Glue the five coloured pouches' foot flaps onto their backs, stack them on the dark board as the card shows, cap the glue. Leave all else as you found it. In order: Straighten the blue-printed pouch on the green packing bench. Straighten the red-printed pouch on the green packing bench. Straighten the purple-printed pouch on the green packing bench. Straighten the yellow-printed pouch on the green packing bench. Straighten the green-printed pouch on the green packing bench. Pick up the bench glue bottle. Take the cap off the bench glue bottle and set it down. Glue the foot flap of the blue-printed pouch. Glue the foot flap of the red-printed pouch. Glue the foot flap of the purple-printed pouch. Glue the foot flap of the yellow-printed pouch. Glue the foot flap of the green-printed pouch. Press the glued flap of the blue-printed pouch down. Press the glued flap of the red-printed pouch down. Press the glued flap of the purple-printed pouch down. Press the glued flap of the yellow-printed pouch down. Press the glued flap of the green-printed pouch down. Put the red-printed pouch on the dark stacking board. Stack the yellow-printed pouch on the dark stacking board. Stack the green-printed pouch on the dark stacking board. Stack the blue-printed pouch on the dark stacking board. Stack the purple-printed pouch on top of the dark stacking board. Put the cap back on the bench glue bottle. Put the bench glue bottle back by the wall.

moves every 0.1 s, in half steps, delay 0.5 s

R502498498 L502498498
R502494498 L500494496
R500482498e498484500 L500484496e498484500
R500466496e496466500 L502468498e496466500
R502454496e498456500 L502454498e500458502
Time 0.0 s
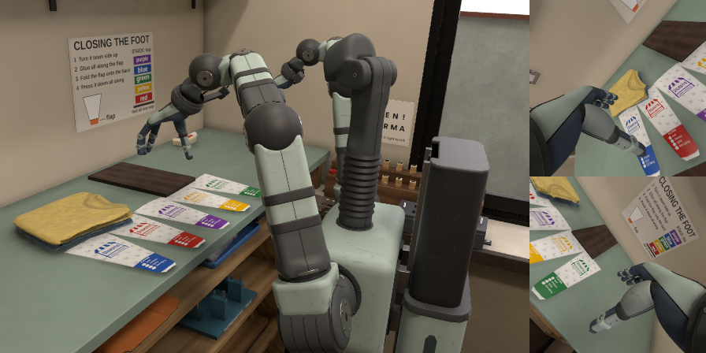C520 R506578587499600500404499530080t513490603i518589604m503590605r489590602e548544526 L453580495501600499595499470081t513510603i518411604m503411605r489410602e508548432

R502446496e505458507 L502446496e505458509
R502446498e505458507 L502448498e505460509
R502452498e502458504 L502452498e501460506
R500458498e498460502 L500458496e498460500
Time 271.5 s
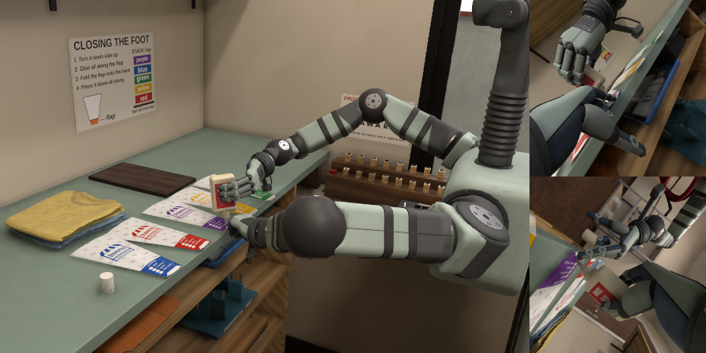C520 R480608515409528469532498405023t513518605i517554606m504553606r489553602e573564564 L493636505471586541549551429062t512510603i513409603m505463563r491466555e524573404

L489494511i500501500e495504510
L491506507i500499500
L498514502i500499500
L502510500
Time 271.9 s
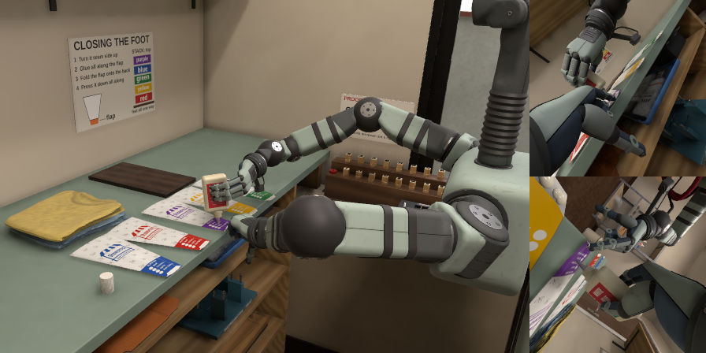C520 R476610517409527469531498405023t512518605i517554606m504553606r489553602e571569564 L493635505471586541550550429062t512510603i513409603m505463563r491466555e524573404

L502504500
L502492500
L506480501
L517478508i500503501
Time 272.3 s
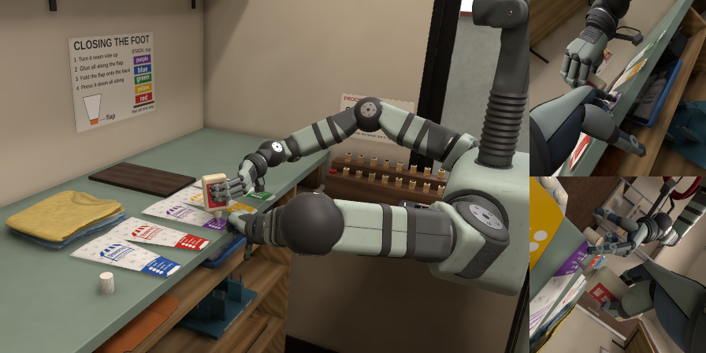C520 R476610517409527470531498405023t512518605i517554606m504553606r489553602e571569564 L492635507471587541550550429061t512510603i513412604m505463563r491466555e523573405

L525484512i500501500
Rt502515496 L513496513
L497506510i500499500
L489510507i500499500
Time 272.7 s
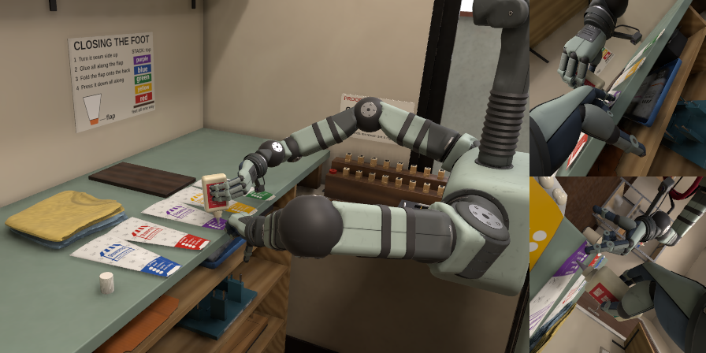C520 R476610517409527470531498405023t512518605i517554606m504553606r489553602e571569563 L492635507471586541549550429062t512510603i513409603m505463563r491466555e523574405

L491508505
L498510502
L502514500
L502510500
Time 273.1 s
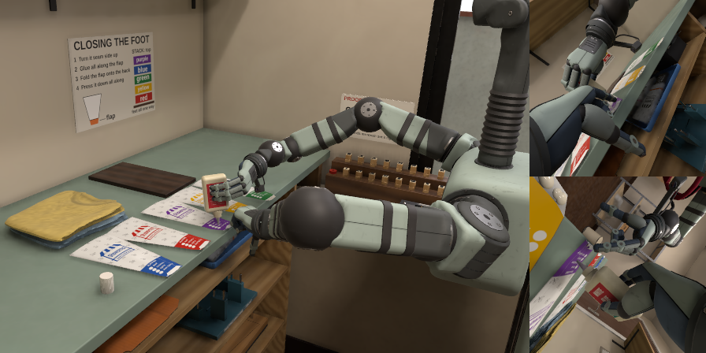C520 R476610517409527470531498405023t512518605i517554606m504553606r489553602e571569563 L495633508471587541550550429060t512510603i513412604m505463563r491466555e523571406

hold
L500494500
L500486498
L500490496i500502501
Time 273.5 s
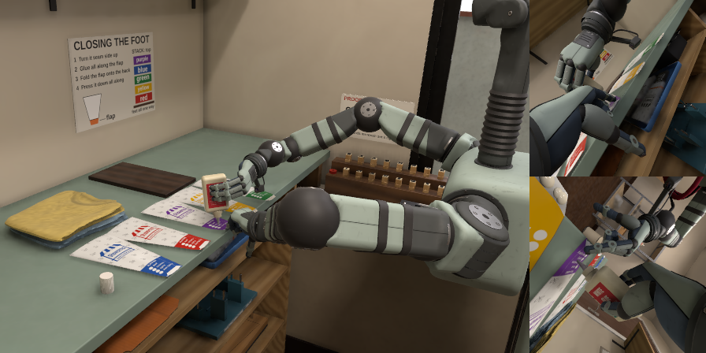C520 R476610517409527470531498405023t512518605i517554606m504553606r489553602e571569563 L493635510471587541550550429061t512510603i513411604m505463563r491466555e522572408

L499500494
L498508496
L500512498
L502510498
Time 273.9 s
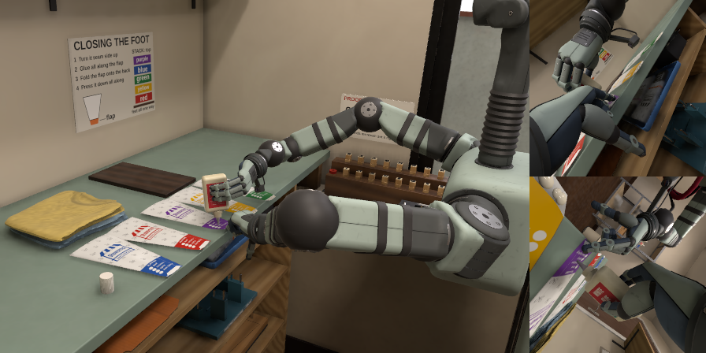C520 R476610517409527470531498405023t512518605i517554606m504553606r489553602e571569563 L493635509471586541549550429061t512510603i513410603m505463563r491466555e522573408

L502504498i500501500
L502490500
L502476496
L502476476
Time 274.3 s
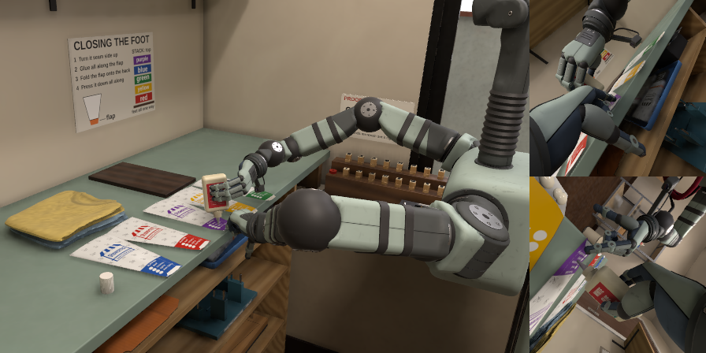C520 R476610517409527470531498405023t512518605i517554606m504553606r489553602e571569564 L492635509471586541550550429061t512510603i513411604m505463563r491466555e523573407

L498484460
L491500469
L487510491
L488512503
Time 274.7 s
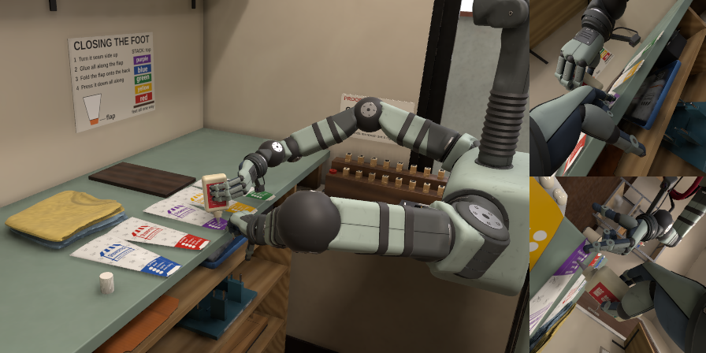C520 R476610517409527470531498405023t512518605i517554606m504553606r489553602e571569563 L492635508471586541549550429061t512510603i513411604m505463563r491466555e523573407

L491508505
L498512504
L500516502i500496499
L502512500i500496499
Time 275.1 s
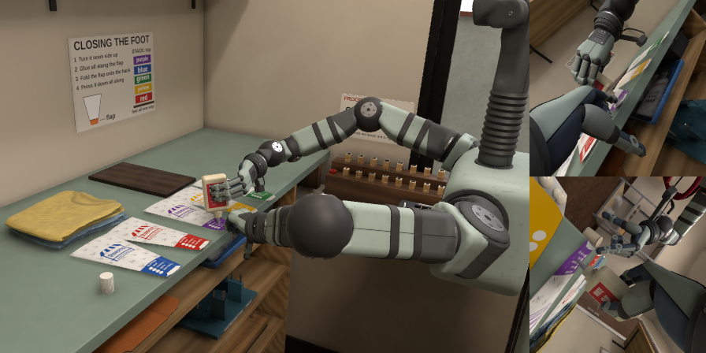C520 R476610517409527470531498405023t513518605i517554606m504553606r489553602e571569564 L491632502471586541549550429059t512510603i513415605m505463563r491466555e526572401

L500510500i500497499
L500506502498500498500
Li501500500
hold
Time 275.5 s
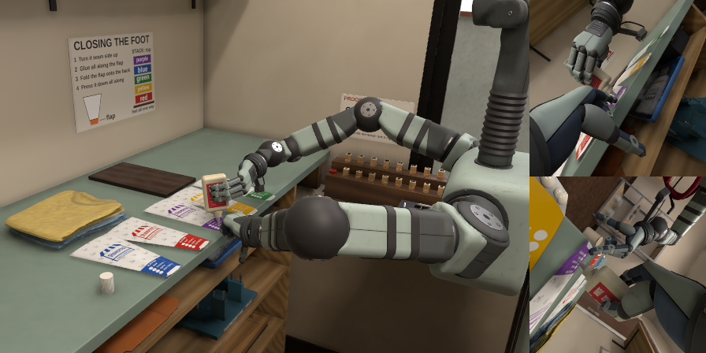C520 R476610517409527470531498405023t513518605i517554606m504553606r489553602e571569564 L489635503471586541549550429059t512510603i513414605m505463563r491466555e525573402

Li501501501
hold
Li501501501
L502494502i501502501e500500498
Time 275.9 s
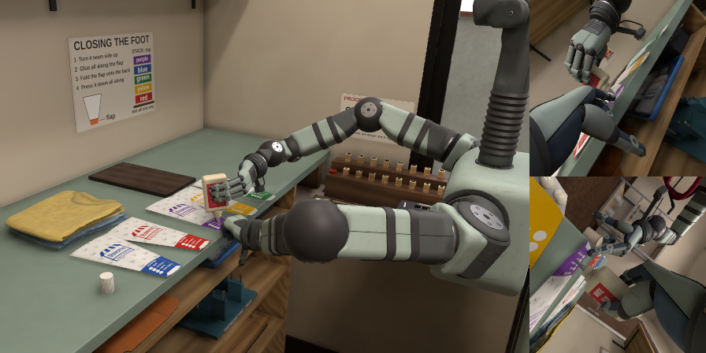C520 R476610517409527470531499405023t512518605i517554605m504553606r489553602e571569563 L489636503471586542549551429062t512510603i512409603m505463563r491466555e525574402

L504484502i501503501
L506490505
L507500509i500501500
L505508509i499499500
L502512504
L502510500
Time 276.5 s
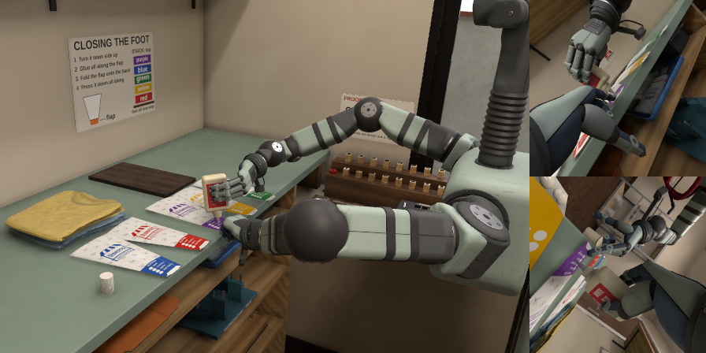C520 R476610517409527470531498405023t512518605i517554605m504553606r489553602e571569563 L489635503471586542550551429061t512510603i513410603m505463563r491466555e525574402

L502504500
L500494502
Rt503515497m500495498 L500484502
L503488506i500502501
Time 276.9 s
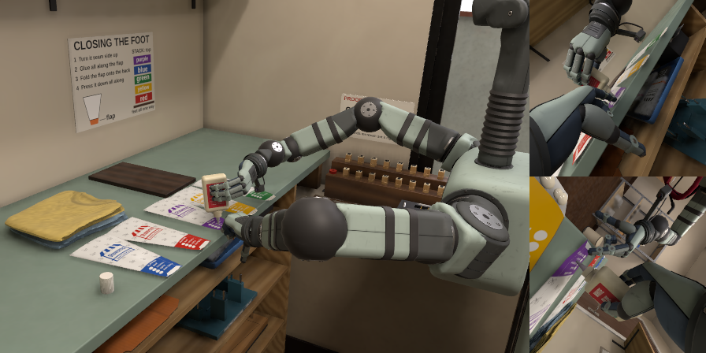C520 R476610517409527470531498405023t512518605i517554605m504553606r489553602e571569564 L490635504472587541550550429060t512510603i513412604m505463563r491466555e524574403

L507500511
L505510509
L504514504i501500500
L502510500
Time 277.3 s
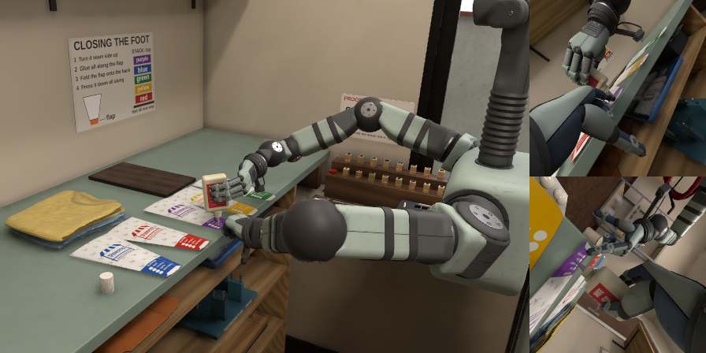C520 R476610517409527470531499405023t512518605i517554605m504553606r489553602e571569563 L490635504471586541550550429061t512510603i512410603m505463563r491466555e524574403

hold
L502496500
L502488500
L506480499
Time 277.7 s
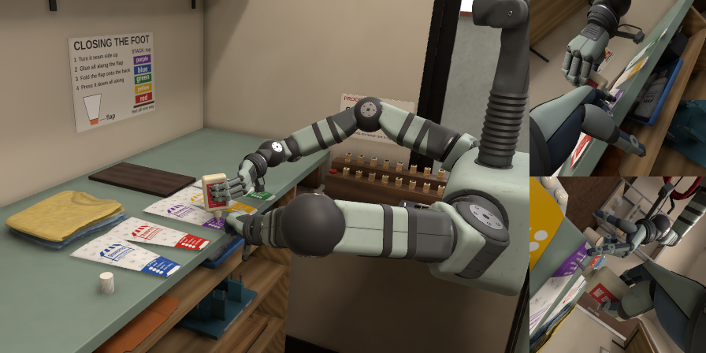C520 R476610517409527470531498405023t512518605i517554605m503553605r489553602e571569563 L491635506471587541550550429061t512510603i512411604m505463563r491466555e524573404

R506500499 L513476495
R506494499 L534476485
R504484500 L551482475i499498499
R504478500 L540488482
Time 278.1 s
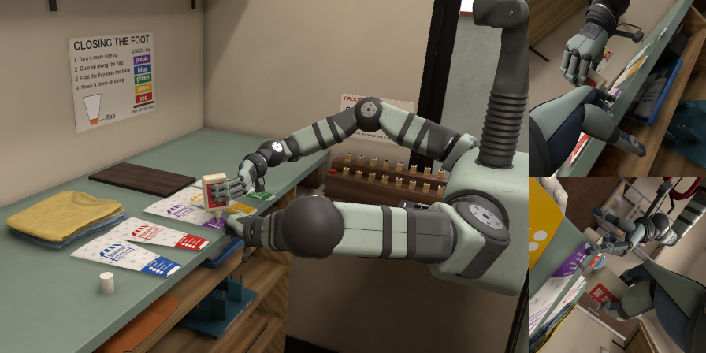C520 R476610517409527470531499405023t512518605i517554605m503553605r489553602e571569563 L491635506471586541550550429061t512510603i513411604m505463563r491466555e524574404

R504476500
R502484500 Li500497499
hold
hold
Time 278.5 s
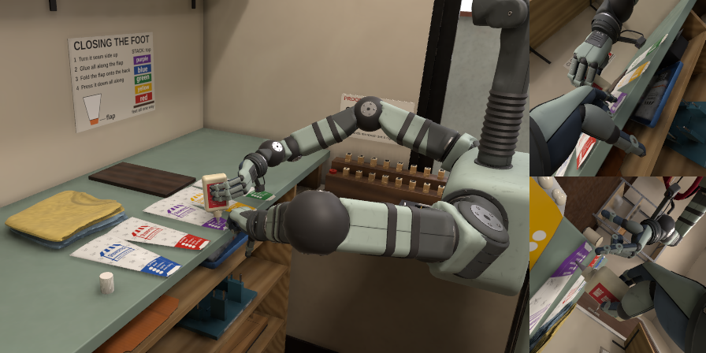C520 R476610517409528470531499405023t513518605i517554605m503553605r489553602e571568563 L494631504472587541550550429060t512510603i513413605m505463563r491466555e525571402

hold
Rt499515497r500499500
hold
R504500502
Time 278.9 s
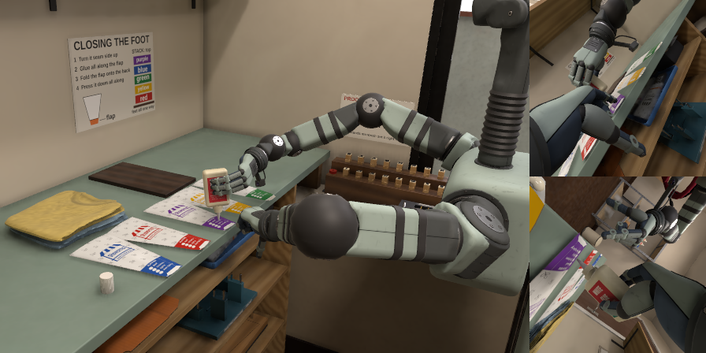C520 R476606517409528470531498405023t514518605i517554606m503553605r489552602e572566563 L499630502472587541550550429059t512510603i513414605m505463563r491466555e527570399

R502500504
R502500502
hold
R504498500
hold
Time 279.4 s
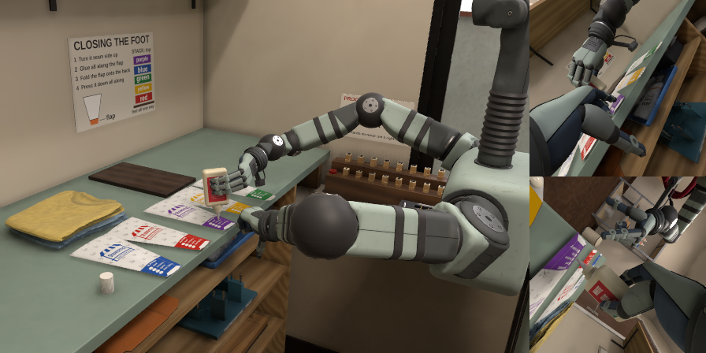C520 R476606517409528470531498405023t514518605i517554606m503553605r489552602e572566563 L499630502472587541550550429060t512510603i513412604m505463563r491466555e527570399

Rt498515497m500496499r501498499 B500497500
B500485500
B500469500
B500457500
Rr500499500 B500454500
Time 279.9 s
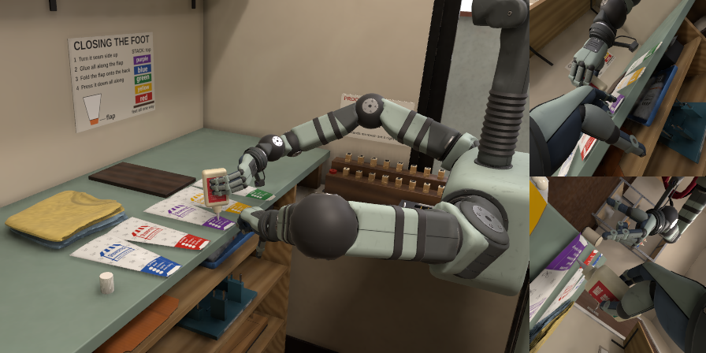C520 R476606518409528470531498405023t514518605i517554606m503553605r489552602e572567563 L499630502472587541550550429060t512510603i513412604m505463563r491466555e527570399

B500460500
B500474500
hold
hold
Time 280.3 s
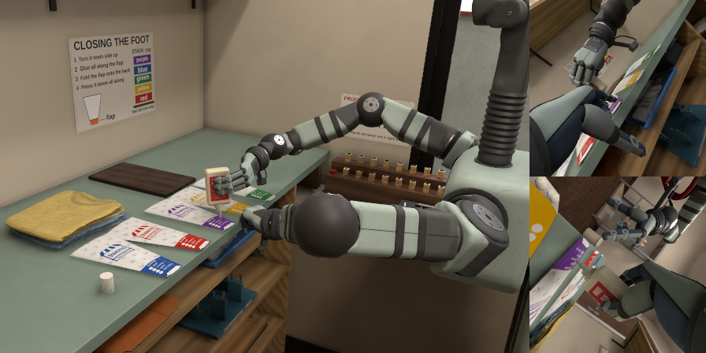C520 R478606522409528470531499405023t513518605i517554606m503553606r490552602e574567570 L501630507472587541550550429060t512510603i513412604m505463563r491466555e530570405

hold
hold
hold
hold
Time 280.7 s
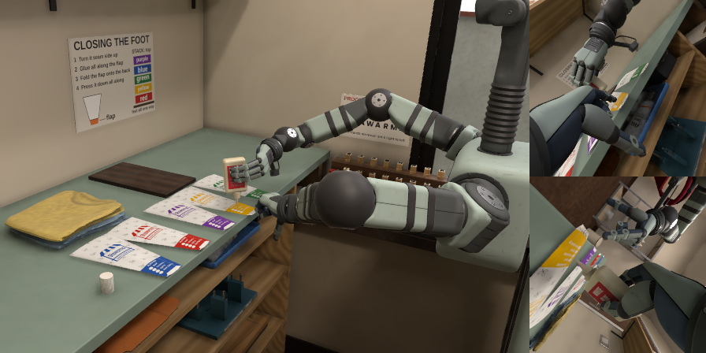C520 R486606540409527470531498405023t513518605i517554606m503553606r490553602e581567585 L509630524471587540550550429060t512510603i513412604m505463563r491466555e537570420

hold
hold
R526496496500496500500 L509498509500498500500
R549494496500494500500 L517496516500496502500
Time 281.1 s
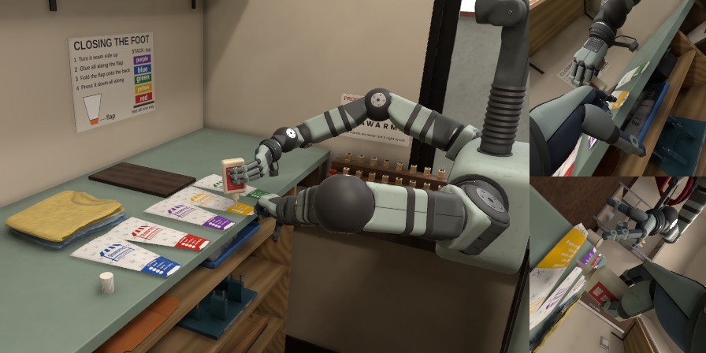C520 R485606538409528470531499405023t513518605i517554606m503553606r490553602e581567584 L508630522472587541550550429060t512510603i513412604m505463563r491466555e536570420

R538494500500496500500 L515496513500496502500
R516498499
hold
hold
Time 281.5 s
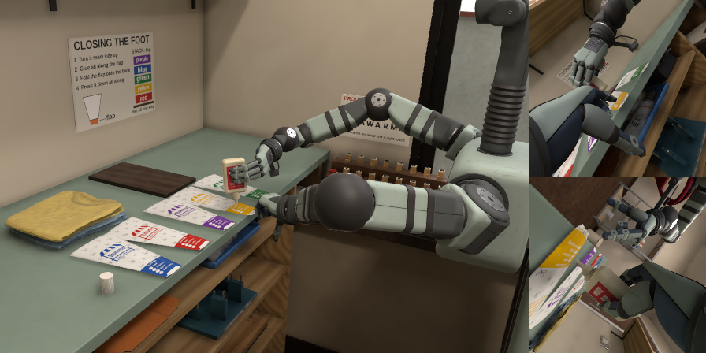C520 R485606539409528470531498405023t513518605i517554606m503553606r490553602e581567585 L508630523472587541550550429060t512510603i513412604m505463563r491466555e536570420

hold
R504496500
hold
R504496500
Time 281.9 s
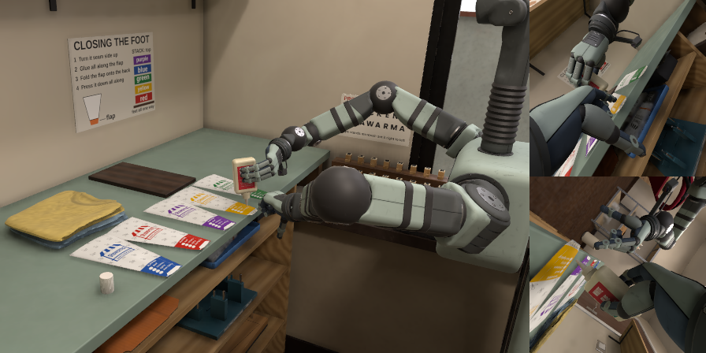C520 R492606538410528467534499406023t513518605i517554606m503553606r490553602e584562586 L510630525470587540551550430060t512510603i513412604m505463563r491466555e535569423

hold
hold
hold
R506508501498500504500 L502518500
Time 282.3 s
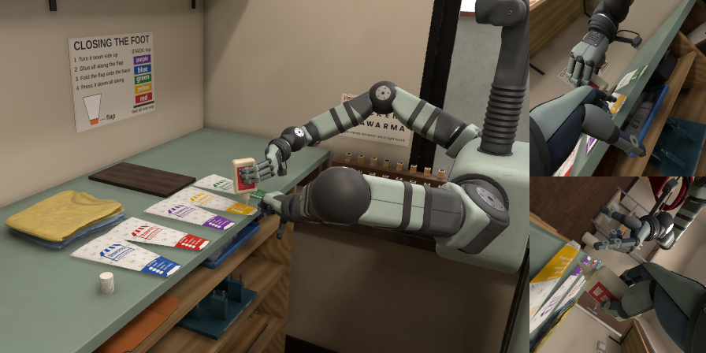C520 R492606538410528467534498406023t513518605i517554606m503553606r490553602e584562586 L510630525470587540551550430060t512510603i513412604m505463563r491466555e535569423

R510516503497500508500 L502538502
R508518503497500506500 L502546504
R504512500 L504540502
R504510500 L504524500
R504508498
hold
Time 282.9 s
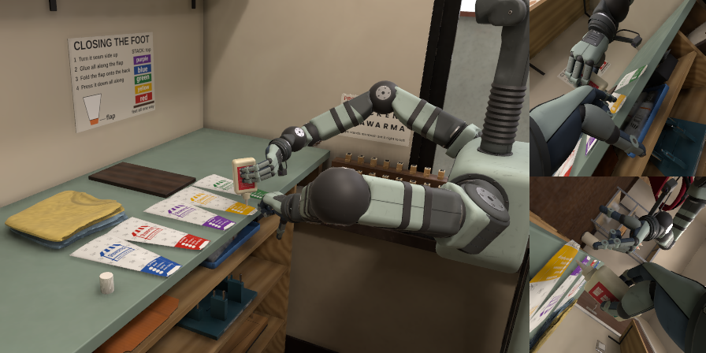C520 R492606538409527467534498406023t513518605i517554606m503553606r490553602e584562586 L510631525470587540551550430060t512510603i513412604m505463563r491466555e535570423

hold
Rm500495498
hold
hold
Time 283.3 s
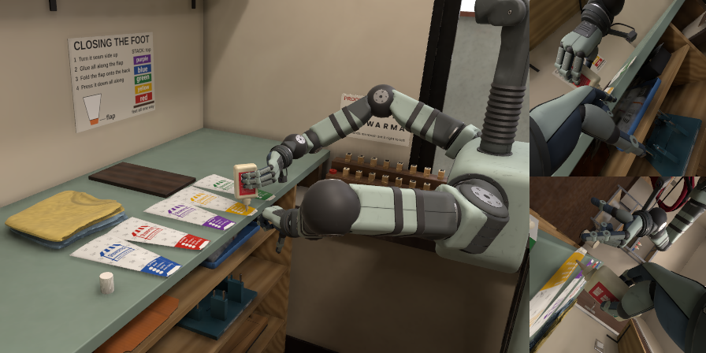C520 R492610538409524467534498406023t513518605i517554606m503553606r490553602e583565587 L510640526470587540551550430060t512510603i513412604m505463563r491466555e533576425

L491500505
L483500510
L487492509
L496484504
R504502500 L498480502
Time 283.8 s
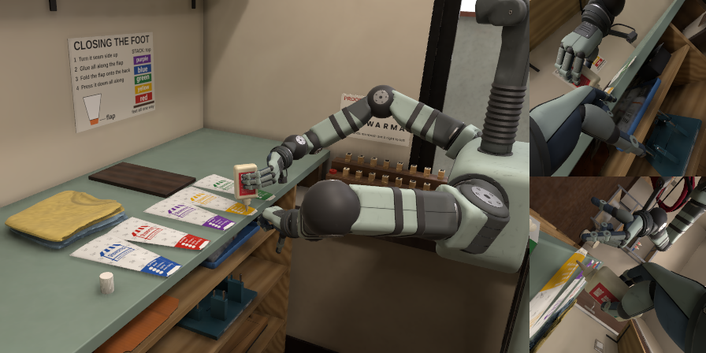C520 R493610538409524467534498406023t512518605i517554606m503553606r490553603e583565587 L510640526470587540551550430060t512510603i513412604m505463563r491466555e533576425

L500482500
L500484502
L500486502
L498488502
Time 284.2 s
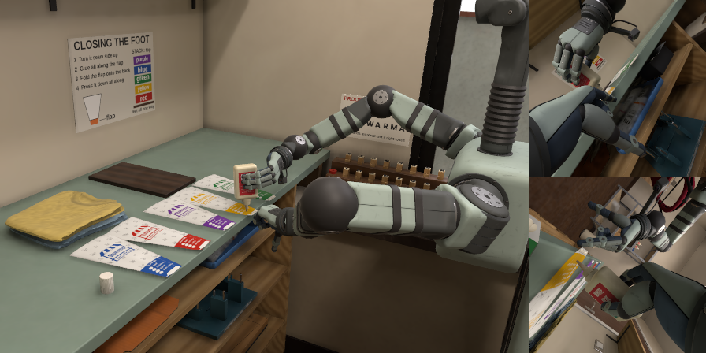C520 R492610538409524467534498406023t512518605i517554605m503553606r490553603e583565587 L507639527470587540551550430060t512510603i513412604m505463563r491466555e532575427

L496492504
L494496503
L494498503
L496500504
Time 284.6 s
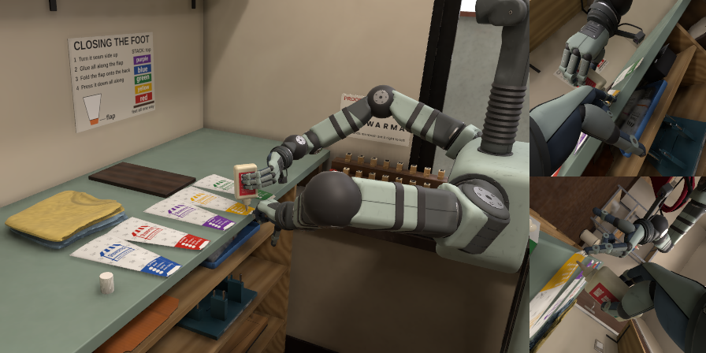C520 R493610538409524467534498406023t512518605i517554605m503553606r490553603e583565587 L507635527470587540551550430060t512510603i513412604m505463563r491466555e533572427

L498502504
Rt502515497r499499500 L500506502
L502510500
R502492500
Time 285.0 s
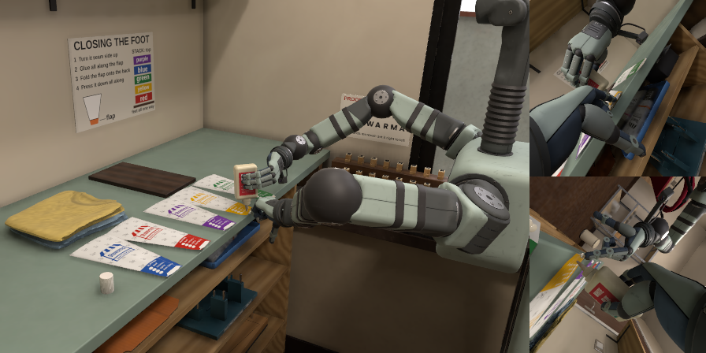C520 R493610538409524467534498406023t512518605i517554605m503553606r490553603e583565587 L505634528470587540551550430060t512510603i513412604m505463563r491466555e533571427

R500484502 Li500499500
R481484510
R464494519
R475506514 L500502500i501502501
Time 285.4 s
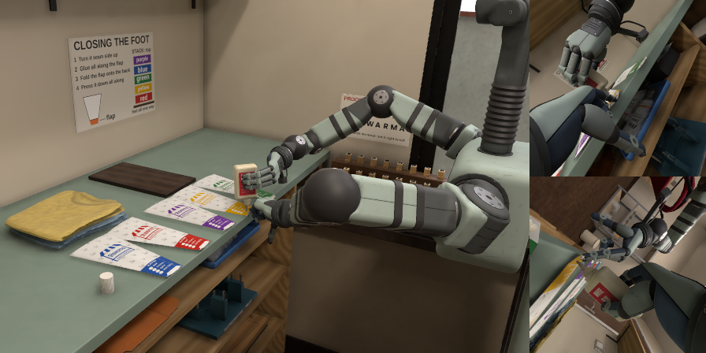C520 R493610538409524467534498406023t512518605i517554606m503553606r489553603e583565587 L505635528470586540551550430060t512510603i513412604m505463563r491466555e533572428

R493512505 L502500500
R502508500 L504494502i501503501
R504502500t499515497m501495498r500498499 L503488506i500504502
L497488510
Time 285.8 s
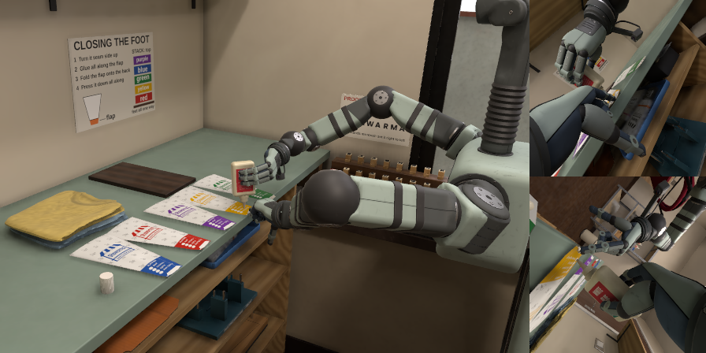C520 R490608540409524467534498406023t513518605i517554606m503553605r489553603e583565587 L505636528470586541551550430062t512510603i512409603m505463563r491466555e532572428

L489494509i499500500
L491506505
L498514502i500498499e494518503
L500510500i500498499
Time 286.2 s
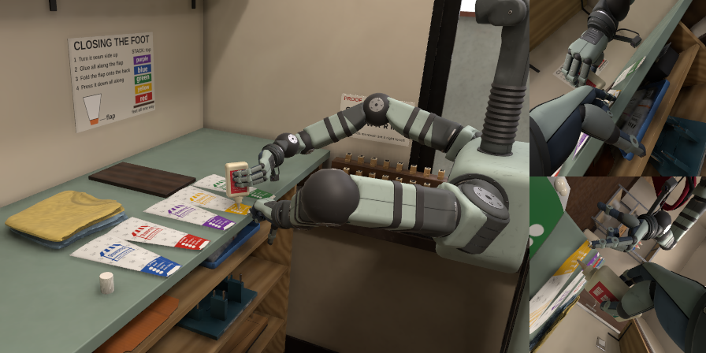C520 R487610541409524467534498406023t513518605i517554606m503553605r489552603e581570586 L505635529470586540551550430061t512510603i513411604m505463563r491466555e532572428

hold
L502494500
L504484500
L516480505
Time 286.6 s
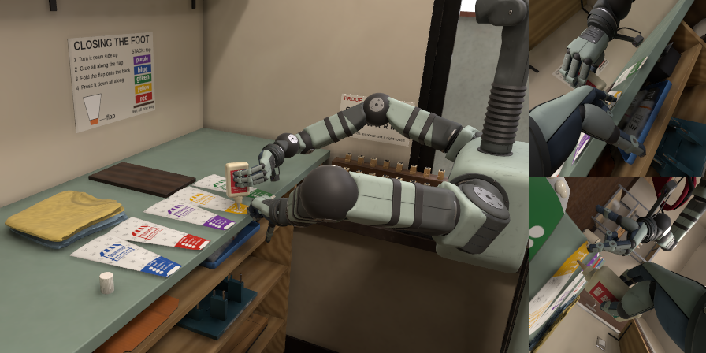C520 R487610541409524467534498406023t513518605i517554606m503553605r488552602e581570587 L503635530470586541551550430061t512510603i513411604m505463563r491466555e532571430

L525484512i500498499
L515496513
Rr501499500 L497506512
L489510507i500497499
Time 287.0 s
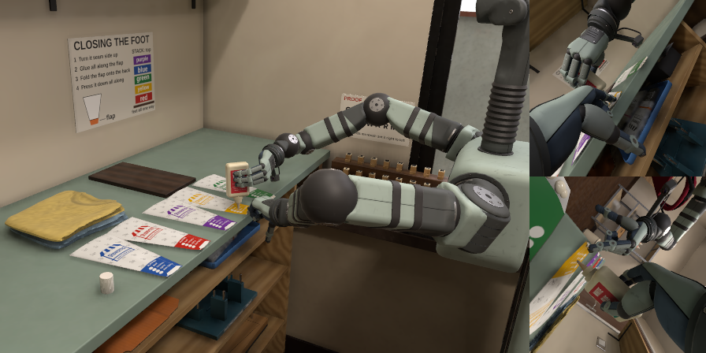C520 R487610541409524467534498406023t512518605i517554605m503553605r488552602e581570587 L503635530470586541551550430060t512510603i513412604m505463563r491466555e532573429

L492508503
L498512502
L500514500
L500510500
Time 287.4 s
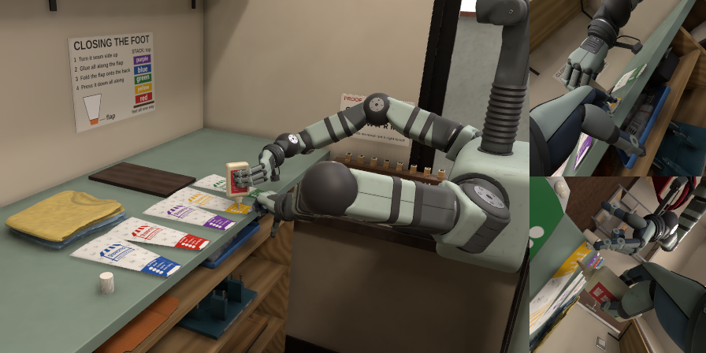C520 R487610541409524467534498406023t512518605i517554605m503553605r488552602e581570587 L506633532470587540551550430059t512510603i513414605m505463563r491466555e532570431

L500506500
L500496500
L502488498
L500492496
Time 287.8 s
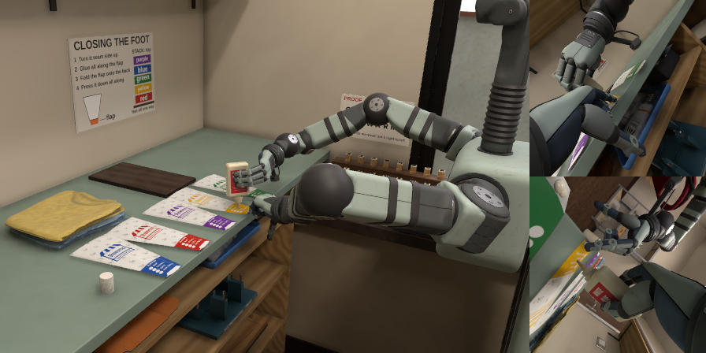C520 R487610541409524467534498406023t512518605i517554606m503553605r489552603e581570587 L504635533470586541551550430060t512510603i513412604m505463563r491466555e531571432

L499500494
L499508494
L500512496
hold
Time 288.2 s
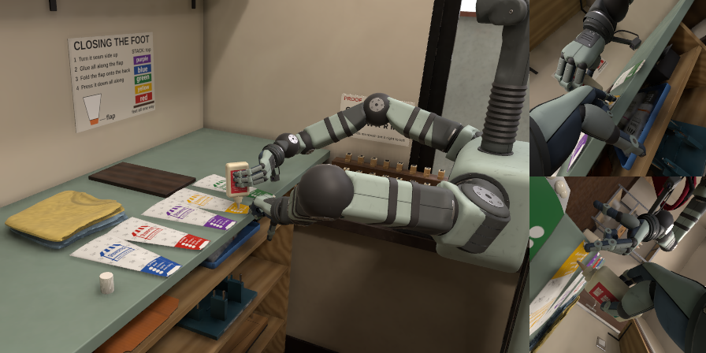C520 R487610541409524467534498406023t512518605i517554606m503553605r489552603e581570587 L504635533470586541551550430061t512510603i513411604m505463563r491466555e531572432

L500504500
L502492500
L503478494
L500476476
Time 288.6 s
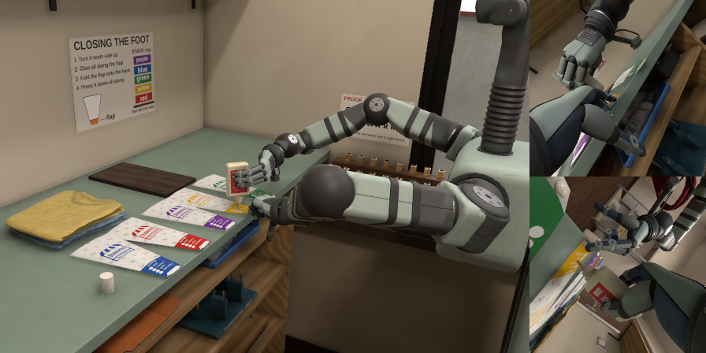C520 R487610541409524467534498406023t512518605i517554606m503553605r489552603e581570587 L504635532470586541551550430061t512510603i513411604m505463563r491466555e531572432

L498484460
L493500469
L487510491
L488512503
